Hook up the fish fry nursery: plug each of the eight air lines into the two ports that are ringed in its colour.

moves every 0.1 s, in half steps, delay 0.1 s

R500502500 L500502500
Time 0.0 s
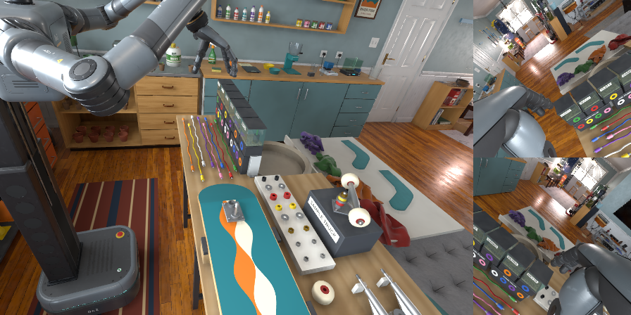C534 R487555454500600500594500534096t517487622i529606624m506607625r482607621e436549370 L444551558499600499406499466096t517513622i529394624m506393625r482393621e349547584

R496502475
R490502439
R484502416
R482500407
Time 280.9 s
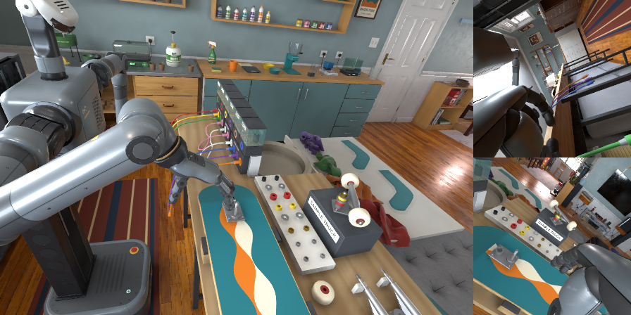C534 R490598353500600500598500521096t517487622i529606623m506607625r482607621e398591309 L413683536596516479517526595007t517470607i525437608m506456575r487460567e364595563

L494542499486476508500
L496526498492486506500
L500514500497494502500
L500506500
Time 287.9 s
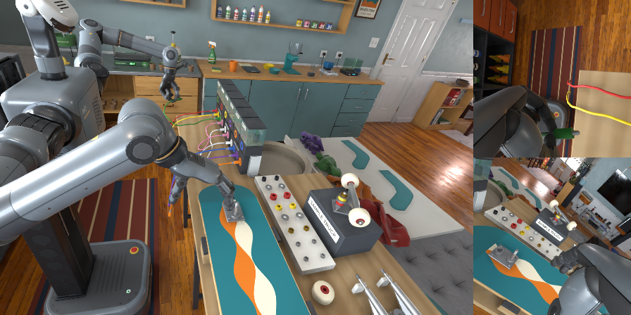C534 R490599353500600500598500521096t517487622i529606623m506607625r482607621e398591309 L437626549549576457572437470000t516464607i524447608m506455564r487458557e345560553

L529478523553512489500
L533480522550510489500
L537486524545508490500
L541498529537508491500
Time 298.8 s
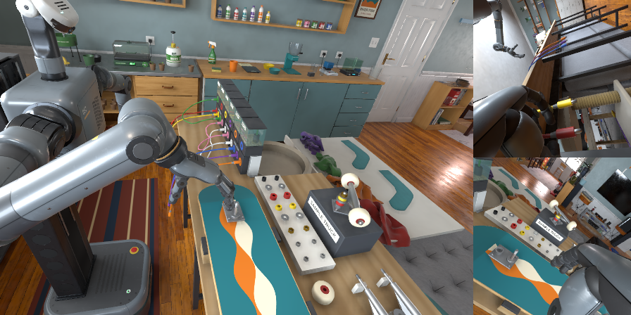C534 R490598353500600500598500521096t517487622i529606623m506607625r482607621e398591309 L419705564597523511481537591012t517474607i526434609m506456575r487460567e366617558

hold
L500504500
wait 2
Lt500497500i500502500
Lt500495500i499505500
hold
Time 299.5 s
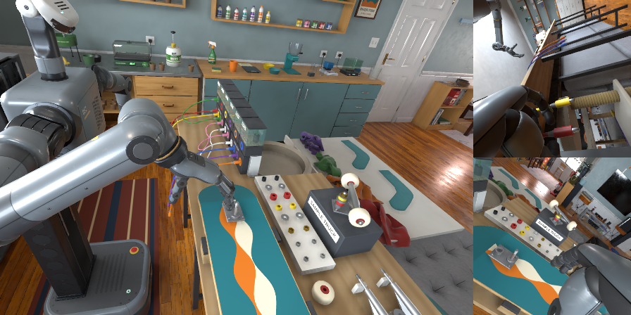C534 R490598353500600500598500521096t517487622i529606623m506607625r482607621e398591309 L419706564597524511481537591012t517473607i526434609m506456575r487460567e366617558

Li499505500
Li499505500
Lt500499500i499505500
Lt500498500i499505500
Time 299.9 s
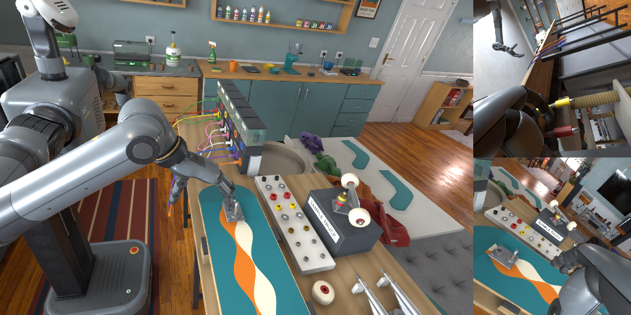C534 R490598353500600500598500521096t517487622i529606623m506607625r482607621e398591309 L419706564597524511481537591005t517469608i525440609m506456575r487460567e366617558

Lt500497500i499505500
Lt500496500i499505500
Lt500496500i500502500
Lt501499499i500502499
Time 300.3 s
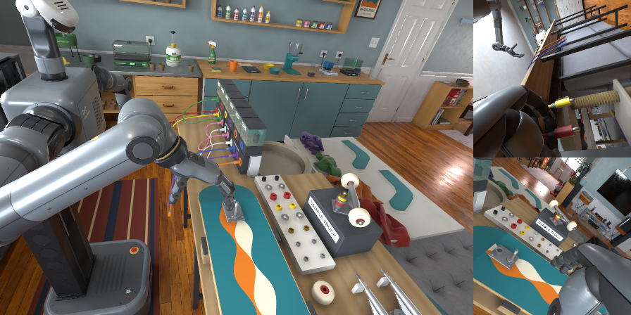C534 R490598353500600500598500521096t517487622i529606623m506607625r482607621e398591309 L419706564597524511481537591000t517467608i525446609m506456575r487460567e366617558

Lt501495497i499506496m500500498r500500498
Lt502491495i499510493m500500497r500500497
Lt502488495i499511493r500500497
Lt502490496i499509495m500500497r500500497
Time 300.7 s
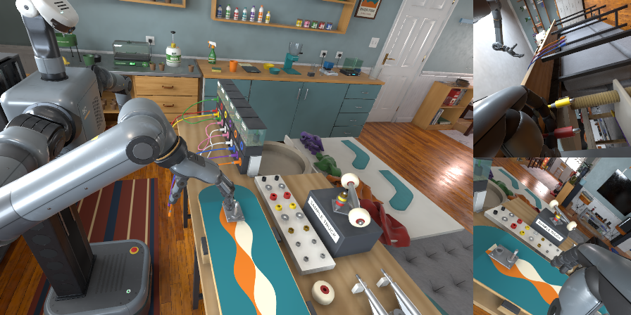C534 R490598353500600500598500521096t517487622i529606623m506607625r482607621e398591309 L419706564597524511481537591000t517465607i524448609m506456573r487460565e366617558

Lt502494498i500506497m500500497r500500497
Lt502495498i500505497m500500497r500500497
Lm500500497r500500497
Lm500500497r500500497
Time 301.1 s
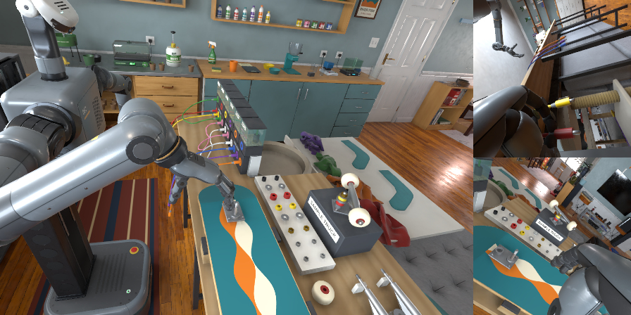C534 R490598353500600500598500521096t517487622i529606623m506607625r482607621e398591309 L419706564597524511481537591000t516465607i524448609m506456570r487460561e366617558

Lm500500497
hold
L498498501m500500497r500499499
L489472499
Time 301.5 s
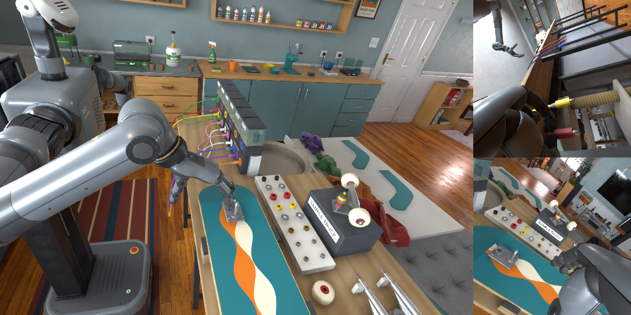C534 R490598353500600500598500521096t517487622i529606623m506607625r482607621e398591309 L419706564597524511481537591000t516465607i524448609m506456566r487460558e366617558

L478442495e487424523
L474424490506508498500t502494498i500506497m500499499r500499499
L478416489512518496500
L484420490518528494500t502493497i500507496r500499499
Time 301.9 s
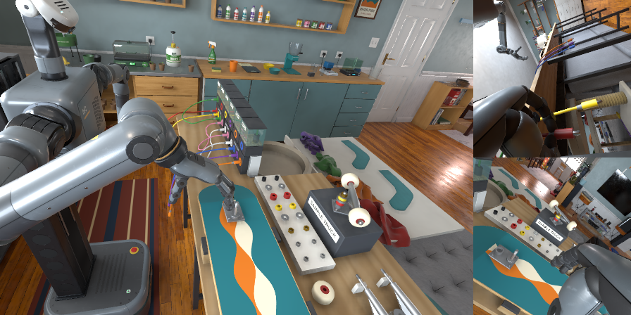C534 R490598353500600500598500521096t517487622i529606623m506607625r482607621e398591309 L415692562597523508484534593000t516465607i524448609m506455564r487458557e364605562

L491426492522534493500t502491496i499509495
L498430494527540492500t502490495i499510494
L503434495531544491500t502489495i499510493
L507436492533546490500t503488494i499511492
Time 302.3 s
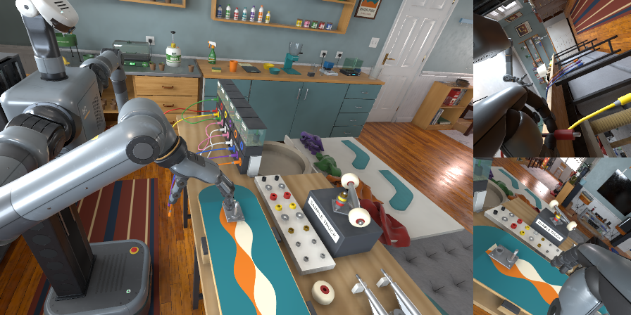C534 R490598353500600500598500521096t517487622i529606623m506607625r482607621e398591309 L413677560598518490506520598000t516465607i524448609m506455563r486458557e359588563

L508436494533548490500i499511493
L508436494534548491500
L509436495534548491500
L511434494531546491500
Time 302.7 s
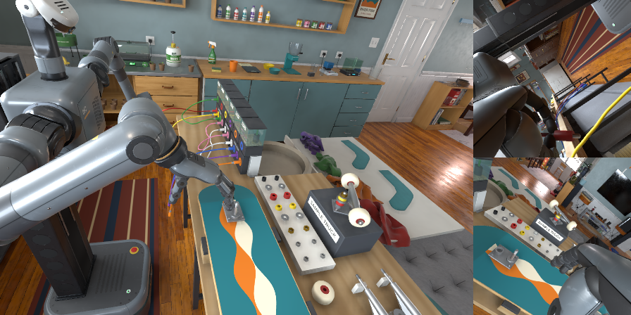C534 R490598353500600500598500521096t517487622i529606623m506607625r482607621e398591309 L415661557589518459543491590000t515464607i524449609m506455563r486458557e355576561

L509434493531546491500
L512436493534544491500
L515438493537542491500
L521446494538538493500t503490496i499509494
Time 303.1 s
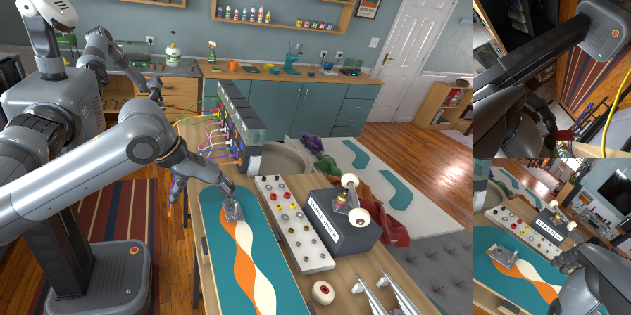C534 R490598353500600500598500521096t517487622i529606623m506607625r482607621e398591309 L417647554573526437568468565000t515464607i524449609m506455563r486458557e351567557

L528452493541532493500t503493497i500506496r500499500
L533458494546526494500t503494498i500505497
L536464494551522493500e476482483
L539468495552518492500
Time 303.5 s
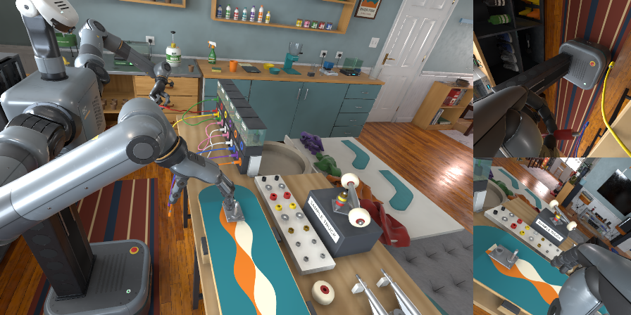C534 R490598353500600500598500521096t517487622i529606623m506607625r482607621e398591309 L422637553559545433578447534000t515464607i524448609m506455563r486457556e347560554

L542470495552518492500
L542472495552518492500t503493497i500507496
L542472495552516492500t502494498i499506497
L541472493552516492500
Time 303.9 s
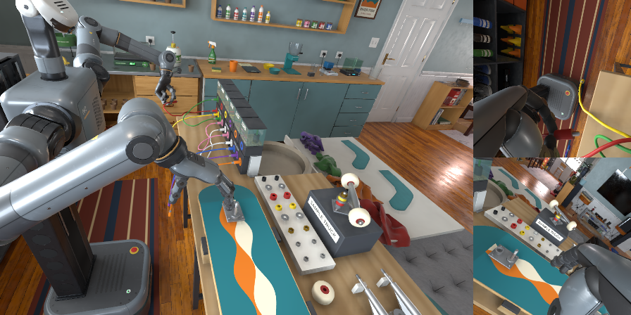C534 R490598353500600500598500521096t517487622i529606623m506607625r482607621e398591309 L431631552555565447576435499000t516465608i524448609m506455563r486457557e344558551

L539472492552516492500
L539474492552516492500t503492497i500507496
L539474492552516492500t503491496i499508495
L542476492552516492500t503490495i499509494
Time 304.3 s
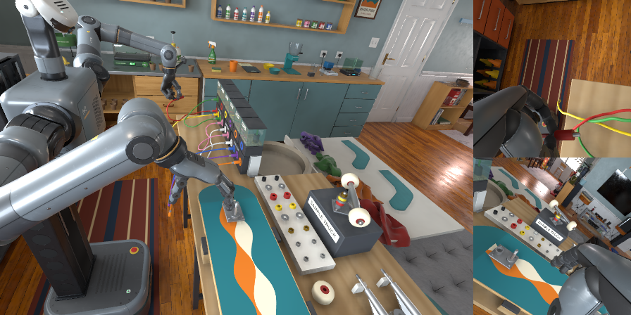C534 R490598353500600500598500521096t517487622i529606623m506607625r482607621e398591309 L439625551554578469570438464000t515464608i524449609m506455563r486457557e345557551

L544478491551516493500t503489495i499510493
L547484491546514494500t503490495i499509494
L549492491539510495500t503489495i499510494
L558506490529508495500t504488494i499511492
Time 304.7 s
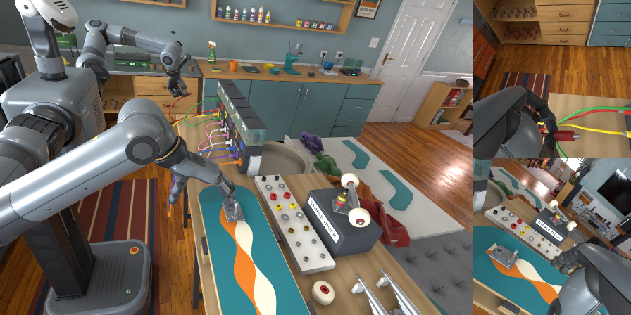C534 R490598353500600500598500521096t517487622i529606623m506607625r482607621e398591309 L449620549556582492561453436000t515464608i524449609m506455563r486457557e352560555

L568518489519506495500t503489495i499510494
L571528490509502498500t503491495i499509494
L572536491504500499500t503492496i499508495e584542513
L566542493t503491495i499509494
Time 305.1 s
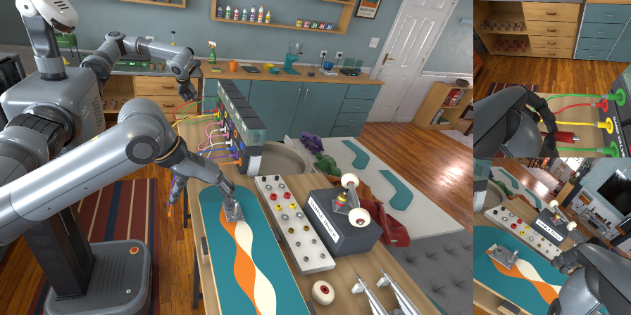C534 R490598353500600500598500521096t517487622i529606623m506607625r482607621e398591309 L462623548558582500557460429000t515464608i524449609m506455563r486457557e369570561

L560544496t503492496i499508495
L544544501499498498500t503491495i499509494
L532540505t504489495i499510493
L518530506t504491496i499509494
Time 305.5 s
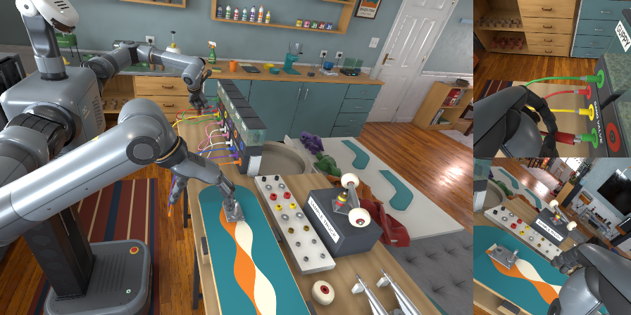C534 R490599353500600500598500521096t517487622i529606623m506607625r482607621e398591309 L476633547558581501558460429000t515464607i524449609m506455563r486457557e383578561

L510518503500500500500t503494498i499506497
hold
L500502500
Lt503495498i499505497m500501501r500501501
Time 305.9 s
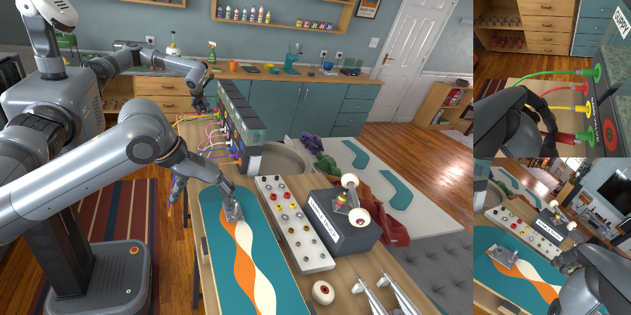C534 R490598353500600500598500521096t517487622i529606623m506607625r482607621e398591309 L478636547558582501558460429000t515464608i524449610m506455563r486457557e385580561

hold
Lm500501502r500501502
hold
hold
L512498503493490501500
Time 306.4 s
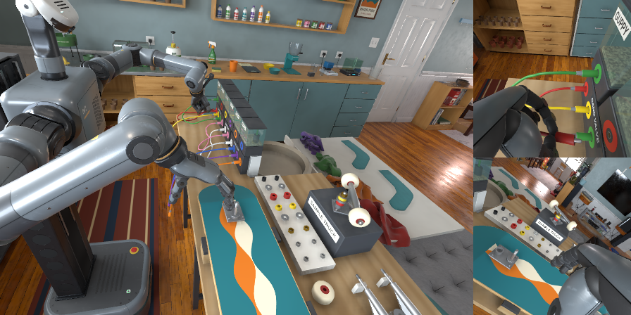C534 R490598353500600500598500521096t517487622i529606623m506607625r482607621e398591309 L478636548558581501558460429000t515464608i524449610m506456565r487458558e385580561

L527492509484478500500
L532492511482478499500
L522496508486482498500m500500502r500501501
L514498504492490499500
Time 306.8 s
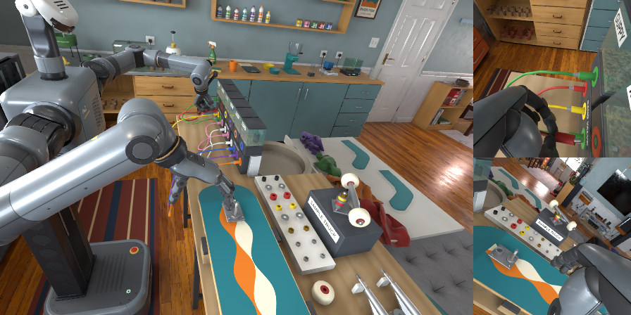C534 R490598353500600500598500521096t517487622i529606623m506607625r482607621e398591309 L482635549558582501566454440000t515464608i524449610m506456566r487458559e390582560

L511498504
L510500503
L510502503m500500499
L507498502t503494497i499506496m500500498r500499499
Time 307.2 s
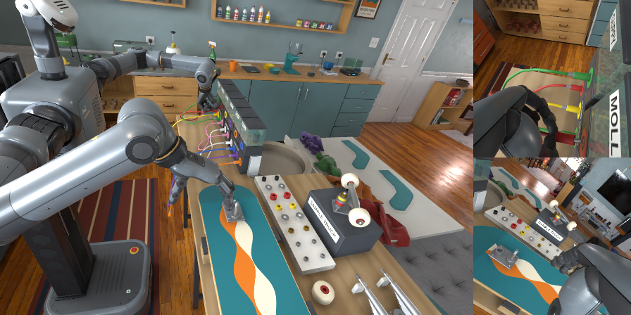C534 R490598353500600500598500521096t517487622i529606623m506607625r482607621e398591309 L485634550558581500568451445000t515464608i524449610m506456567r487459559e392583560

L504490502t503495498i499505497
L502486503
L502488503t504494497i500506496m500500501
L504492502r500500501
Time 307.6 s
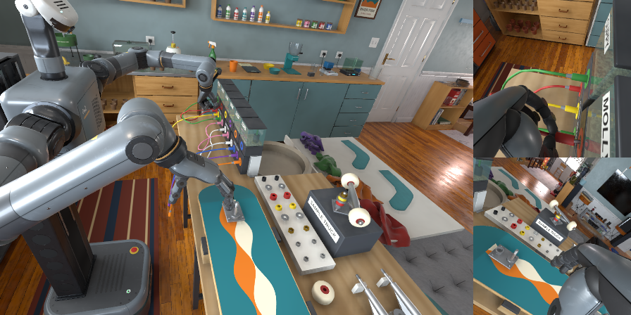C534 R490598353500600500598500521096t517487622i529606623m506607625r482607621e398591309 L486632550558582500568452445000t514464608i524449610m506456566r487458559e393583559

L506494501t504493497i499507496
L506494501t504492496i499508495
hold
Lt504491495i499509494
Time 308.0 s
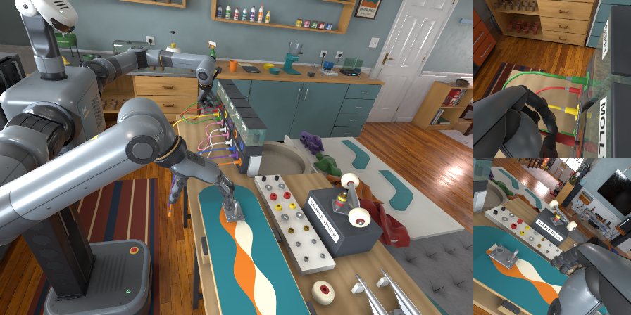C534 R490598353500600500598500521096t517487622i529606623m506607625r482607621e398591309 L485631550558582500568452445000t514464608i524448610m506456567r487458559e393582559

L507500499t505490495i499510494
hold
L509498498t505489494i499511493m500500499r500500499
L513496497
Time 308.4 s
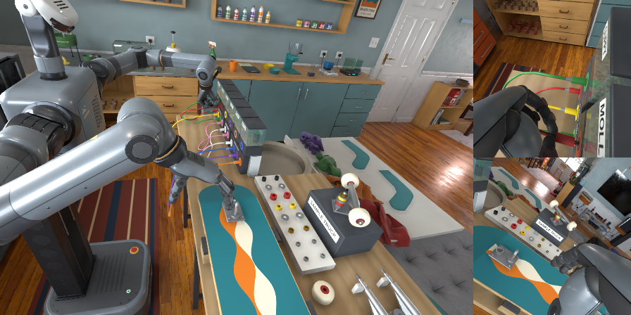C534 R490598353500600500598500521096t517487622i529606623m506607625r482607621e398591309 L486631551558582500568452445000t514464608i524448609m506456567r487458559e393582559

L520496499
L526498500t505487494i499512492m500499498r500500498
L529502498
L529506498
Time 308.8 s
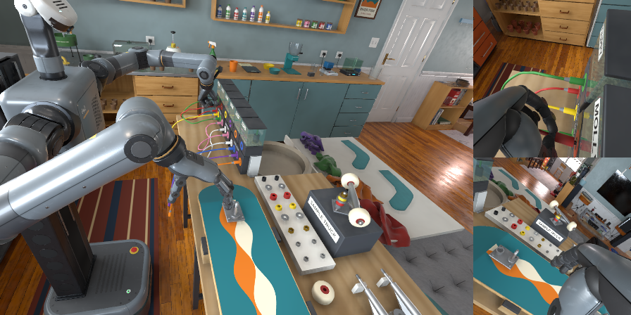C534 R490598353500600500598500521096t517487622i529606623m506607625r482607621e398591309 L486630551557582500569452446000t513463608i524448609m506456566r487458559e394582559

L524504499
R506506498 L526502497
L519502498
L509504495
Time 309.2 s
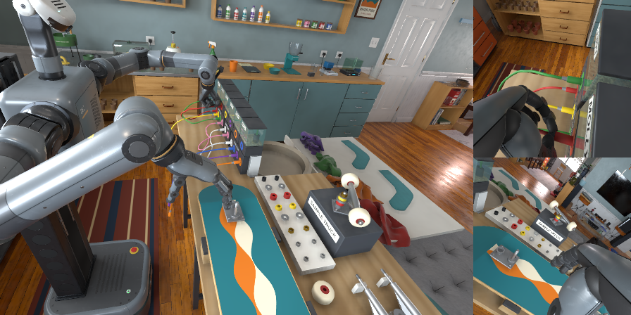C534 R489598353500600500598500521096t517487622i529606623m506607625r482607621e398591309 L488630551557582501569452446000t513461608i525446609m506455564r487458557e396583558

L502504496
L498504494
R503504500 L496502495
hold
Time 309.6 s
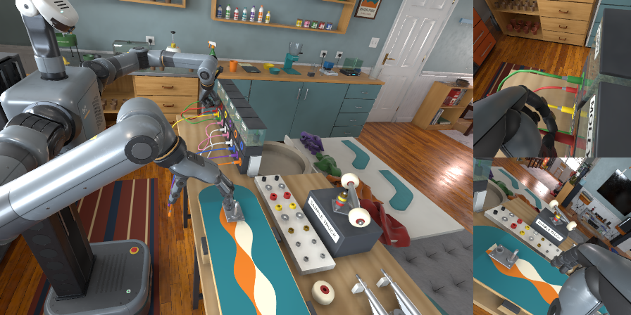C534 R490598353500600500598500521096t517487622i529606623m506607625r482607621e398591309 L487630550558581501568452445000t513462608i524447610m506455564r487458557e394582559

L500500497
R500502500
R501502502 L499500496t506489493i499514491m500500499r500499500
Lt505491495i499511493m500500501r500500501
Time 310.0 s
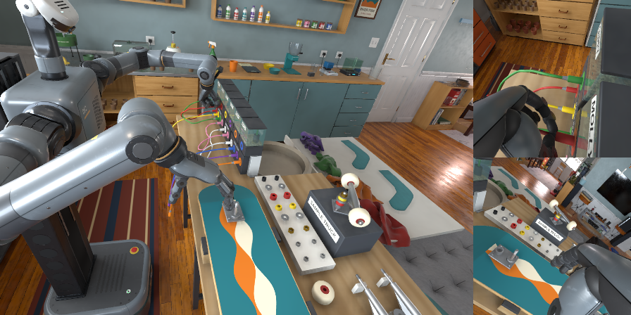C534 R490598353500600500598500521096t517487622i529606623m506607625r482607621e398591309 L487630551558582500568452445000t513462608i524447610m506455564r487458557e394582559

L498500497500500500500t504499497i500501496m500501505r500501505
Lt504506499i501492499m500500508r500500507
R498502497 L499500496t504508500i501489500m500500506r500501508
L499500498t503508501i501489501m500500508
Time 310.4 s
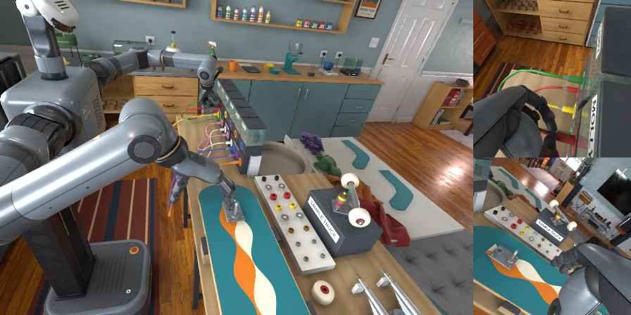C534 R490599353500600500598500521096t517487622i529606623m506607625r482607621e398591309 L487630550558582500569452445000t516465607i525443608m506456570r487458562e394582559

Lt502507500i501495500m500500507r500501504
Lt500502500i500499500m500500506
Lt500499500i500501500m500500504
R499502498 L499498498t499498500m500500502
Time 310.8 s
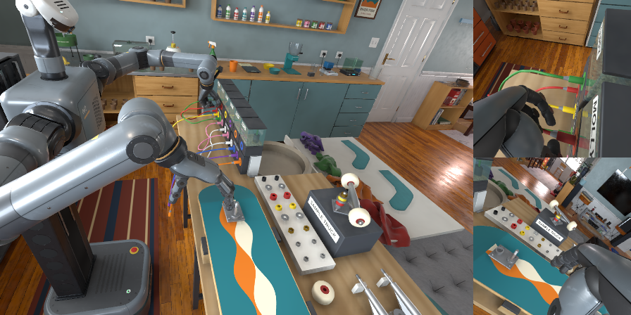C534 R490598353500600500598500521096t517487622i529606623m506607625r482607621e398591309 L487630550558582500568452445010t518472607i526436609m506456577r487459567e394582559

L496490501m500500501r500500499
L482476504m500500499
R500502500 L467464503m500500498
L450456501m500500497
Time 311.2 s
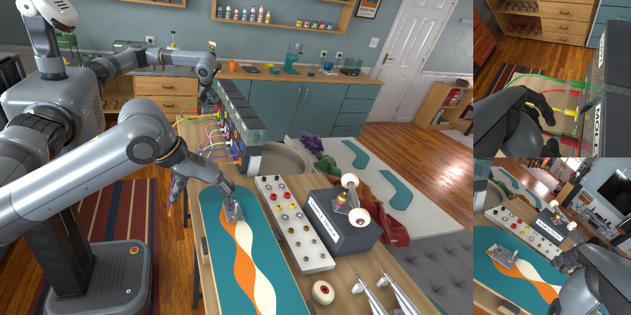C534 R490599353500600500598500521096t517487622i529606623m506607625r482607621e398591309 L484626551558582500568452445007t517470608i525437609m506456578r487459567e392581559

L438454498
L426460497497500500500
L416468497496500501500
L413482497487498503500
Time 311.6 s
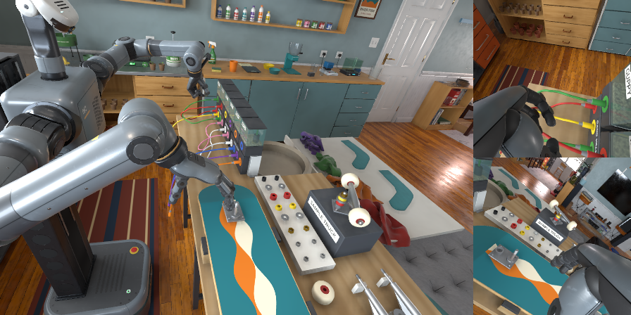C534 R490599353500600500598500521096t517487622i529606623m506607625r482607621e398591309 L472617551558581500568451446007t517470608i525437609m506456575r487459566e380574561

L417498495475496504500
L424514494465496505500
L435522495457494506500
L445528495449492507500
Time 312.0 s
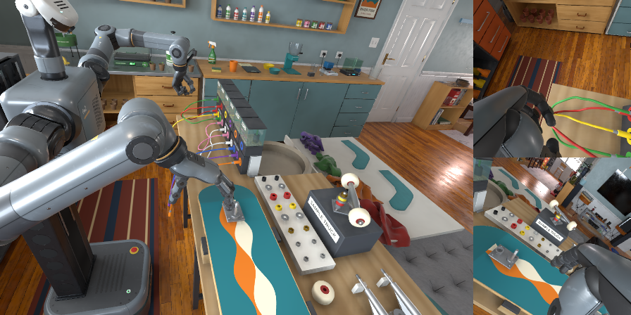C534 R490598353500600500598500521096t517487622i529606623m506607625r482607621e398591309 L452616549556581486571443458007t517470607i525437609m506456575r487459566e360564559

L449532497445492508500
L452532497442492508500
L452532497442490508500e472492487
L449534497445490508500
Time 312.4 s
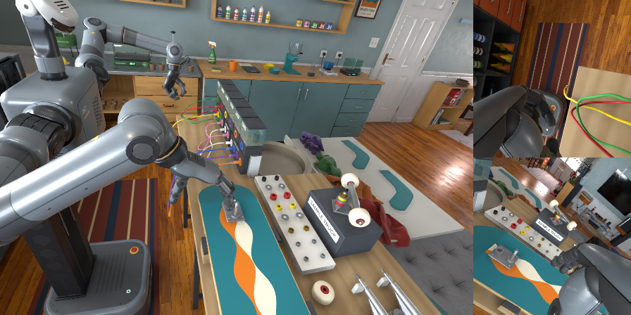C534 R490599353500600500598500521096t517487622i529606623m506607625r482607621e398591309 L443621547554575461576437484007t517470607i525437609m506456575r487459566e350558554

L449534497445492508500
L449536494444492506500
L451536493444490506500
L451538493445490508500
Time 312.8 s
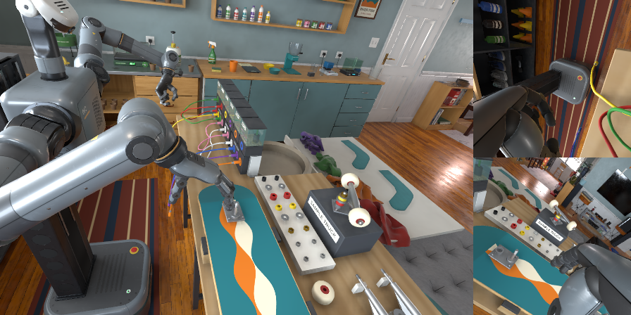C534 R490598353500600500598500521096t517487622i529606623m506607625r482607621e398591309 L430628545554553434580443520007t517470607i525437609m506456575r487459566e347558552

L452540494448488508500
L457550494452482507500
L463560496457474506500
L469568499461468508500
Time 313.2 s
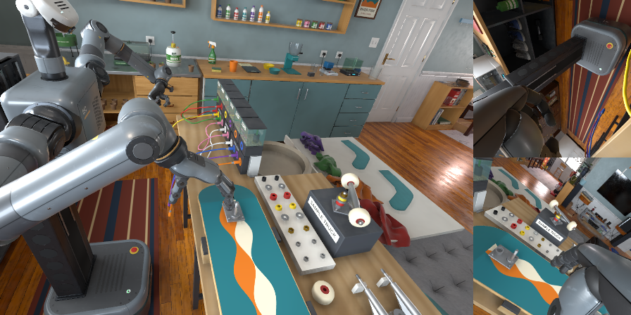C534 R490598353500600500598500521096t517487622i529606623m506607625r482607621e398591309 L421637544561529426578461549007t517470607i525437609m506456575r487459566e349561554

L473576501465462510500
L476584501467458513500
L478588502470456514500
L481588502470454514500
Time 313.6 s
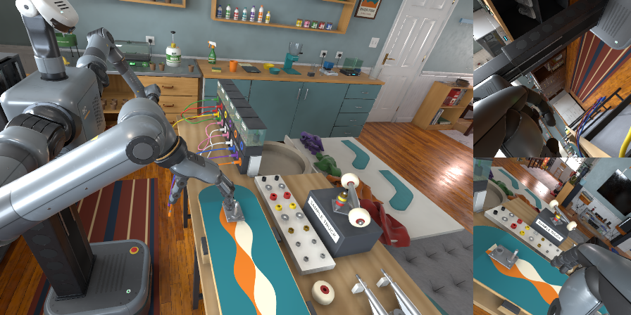C534 R490598353500600500598500521096t517487622i529606623m506607625r482607621e398591309 L416653544579516441561485577007t517470607i525437609m506456575r487459566e352568558

L481588502470454514500
L481586502470454514500
L483584501470454514500
L484586502471454515500e513562507
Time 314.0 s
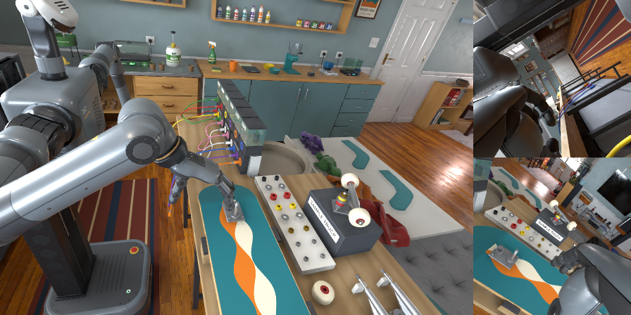C534 R490598353500600500598500521096t517487622i529606623m506607625r482607621e398591309 L412672546593514467531510594007t517470607i525437609m506456575r487459566e356581562

L484586502471454515500e512564503
L488578502473458511500e510564500
L488570502476462511500e505556496
L493550501482472509500e502538496
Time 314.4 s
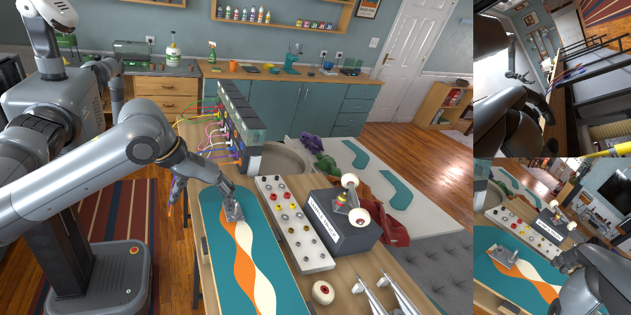C534 R490599353500600500598500521096t517487622i529606623m506607625r482607621e398592309 L409688547598519492502530595007t517470607i525437609m506456575r487459566e359597563

L493532501489482506500
L497518500494490502500
L500508500498496501500
hold
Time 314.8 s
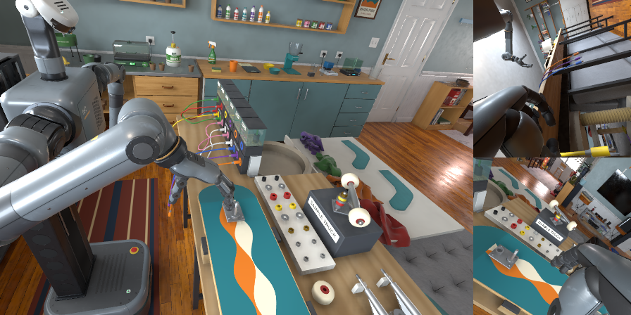C534 R490598353500600500598500521096t517487622i529606623m506607625r482607621e398591309 L407696548597524505486539591007t517470607i525437609m506456575r487459566e359604562

hold
hold
hold
L521516507502500499500t500504500i500497500
L537528511503500498500
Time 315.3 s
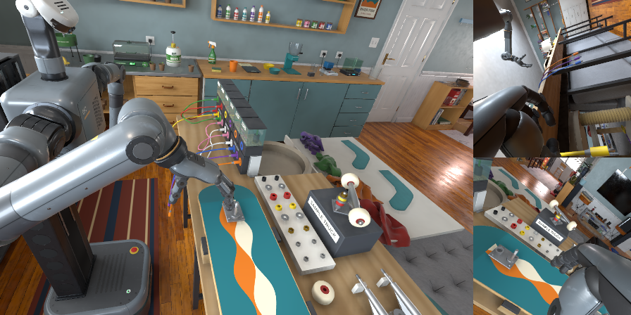C534 R490598353500600500598500521096t517487622i529606623m506607625r482607621e398591309 L408696548597524505485539591007t517470607i525437609m506456575r487459566e359604562

L541532513503500498500i500497500
L537530511503498498500
L535526508
L532522508
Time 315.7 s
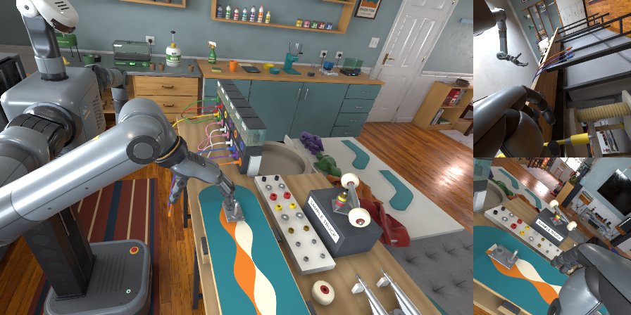C534 R490598353500600500598500521096t517487622i529606623m506607625r482607621e398591309 L417702551597521506486537592013t517474607i526433609m506456575r487459566e363611560

L528518506
L522514503
L516510500
L508506501
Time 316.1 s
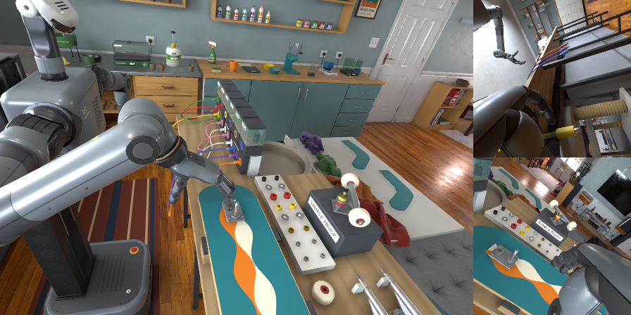C534 R490598353500600500598500521096t517487622i529606623m506607625r482607621e398591309 L422705552597522506486537592013t517474607i526433609m506456575r487459566e365615559

L504504502
L501504502502500499500
hold
hold
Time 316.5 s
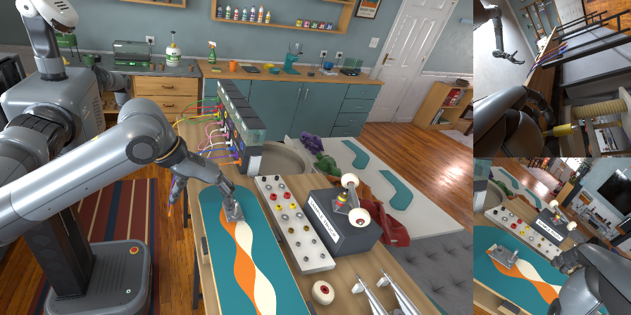C534 R490598353500600500598500521096t517487622i529606623m506607625r482607621e398591309 L423706552598521507486536592013t517474607i526433609m506456575r487459566e365616559

L497502500t500495500i499505500
L494504499
L496504501i499505500
Li499505500
Lt500499500i499505500
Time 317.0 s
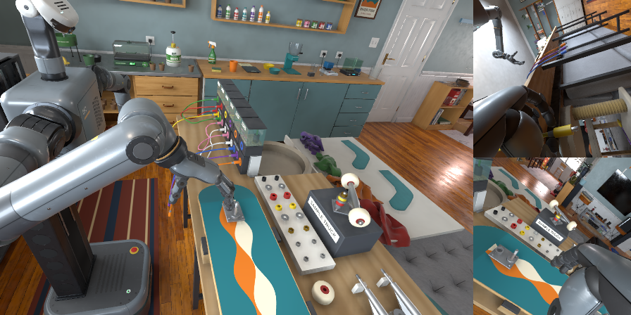C534 R490598353500600500598500521096t517487622i529606623m506607625r482607621e398591309 L423706552598521507486536592006t517470608i525438609m506456575r487459566e365616559

Lt500499500i499505500
Lt500498500i499506500
Lt500496500i499505500
Lt500496500i499505499
